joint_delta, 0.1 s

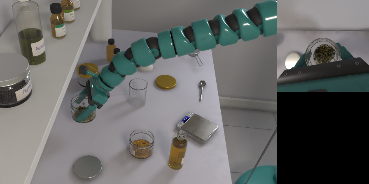R joints 14 24 11 0 17 -11 -15, 800 -586 862, 56 -31 -77, -49 -87 0, 83. Torso joints 763. Camera 1225 169 1665, -52 -56 -64, -76 64 5

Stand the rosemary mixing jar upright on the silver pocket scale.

R513502492496493504501485 T524
